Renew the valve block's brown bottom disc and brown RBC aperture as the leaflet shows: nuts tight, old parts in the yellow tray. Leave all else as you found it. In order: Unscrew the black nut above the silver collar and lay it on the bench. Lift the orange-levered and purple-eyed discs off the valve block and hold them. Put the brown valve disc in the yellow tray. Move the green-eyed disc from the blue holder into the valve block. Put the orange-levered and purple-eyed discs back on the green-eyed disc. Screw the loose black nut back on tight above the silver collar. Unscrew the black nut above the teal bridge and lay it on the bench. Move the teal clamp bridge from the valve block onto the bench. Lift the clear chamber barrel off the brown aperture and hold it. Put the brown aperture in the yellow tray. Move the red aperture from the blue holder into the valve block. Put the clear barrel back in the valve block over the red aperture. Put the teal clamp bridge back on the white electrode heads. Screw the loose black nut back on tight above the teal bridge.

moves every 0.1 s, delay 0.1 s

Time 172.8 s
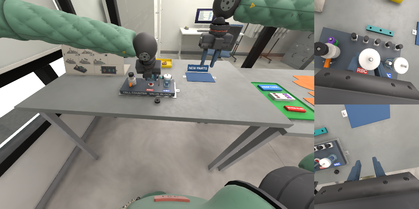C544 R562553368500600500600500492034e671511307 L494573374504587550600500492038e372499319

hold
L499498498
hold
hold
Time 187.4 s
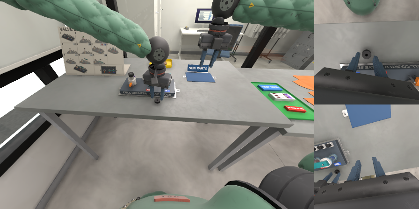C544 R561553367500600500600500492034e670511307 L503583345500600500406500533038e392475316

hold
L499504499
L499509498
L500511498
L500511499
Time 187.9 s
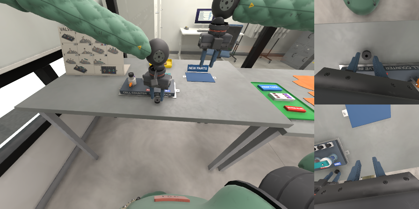C544 R561553368500600500600500492034e670511307 L503585345500600500406500533038e392476317

L499508499
L499505499
hold
hold
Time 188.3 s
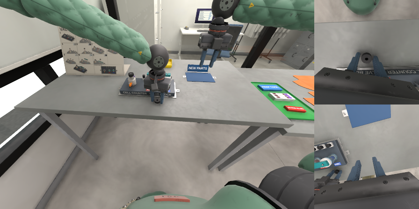C544 R561553367500600500600500492034e670511307 L503590345500600500406500533038e393478318

L499499499501500500482
hold
hold
hold
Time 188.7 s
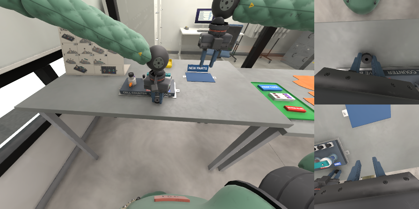C544 R561553367500600500600500492034e670511307 L503590345500600500406500534028e393477318

hold
L500499498500500500492
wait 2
L499499499
L499498499
L499492499500499500500
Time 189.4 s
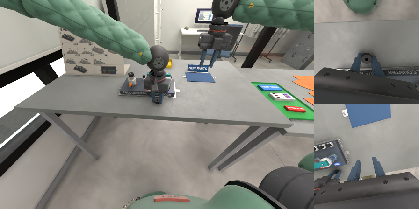C544 R561553367500600500600500492034e670511307 L503590345500600500406500534028e393477318

L499484499500497500500
L500472501500487500500e502486490
L500463504500476500500e504478484
L500462507500469500500e506476483
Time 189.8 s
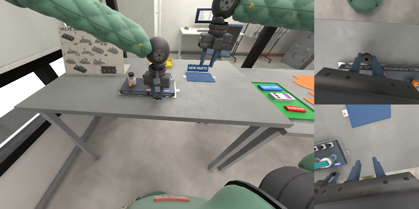C544 R561553367500600500600500492034e671511307 L503581345500600500402500520028e393473315

L500466509500466500500e508478485
L500471513500466500500e511480488
L500474516500466500500e514482490
L500477519500466500500e516484492
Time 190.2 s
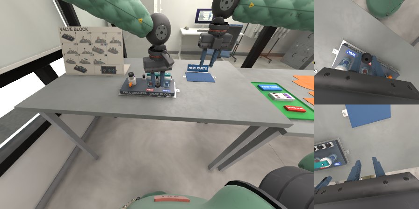C544 R561553368500600500600500492034e670511307 L504566352500600500407500463028e397460305

L500480521500466500500e519486494
L501481525501466500500
L501483527501467500500
L501485529500470500500
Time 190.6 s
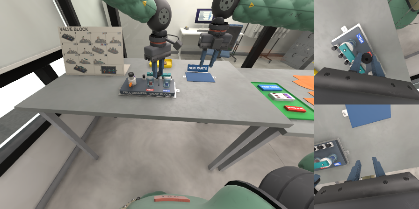C544 R561553368500600500600500492034e670511307 L504559363500600500437500422028e405453301

L501488528500474500500
L500496520501482500500
L500504510501491500500
L499506503
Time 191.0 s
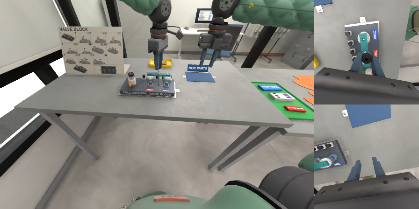C544 R561553368500600500600500492034e670511307 L505557372500600500460500408028e410451301

L499505500500499500500
hold
hold
hold
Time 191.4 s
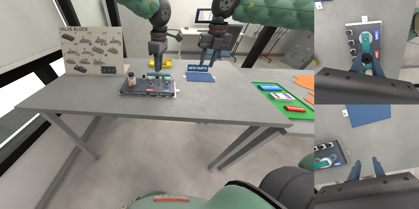C544 R561553367500600500600500492034e670511307 L505559372500600500462500408028e412452302

hold
L500499498
L500501498
L500502499
L499503499
L499503499
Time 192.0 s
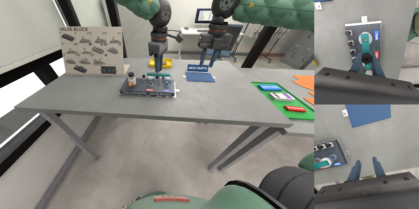C544 R561553367500600500600500492034e670511307 L505560372500600500462500408028e412452303

L499504498
L499504498
L499503499
L499502499
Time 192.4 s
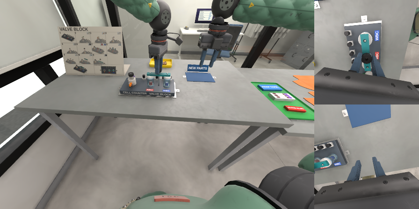C544 R561553367500600500600500492034e670511307 L505562372500600500462500408028e412452303

L499501499
hold
hold
L499500499500514500500
L499500499500530500500
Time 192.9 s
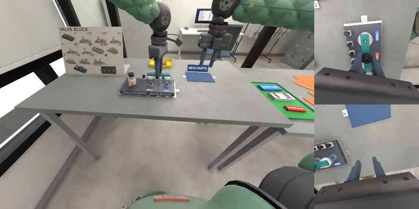C544 R561553368500600500600500492034e670511307 L505563372500600500462500408028e412453304

L499500499500541499500
L499500499500548499500e481530523
L500500499500553500500
L500500499500552500500
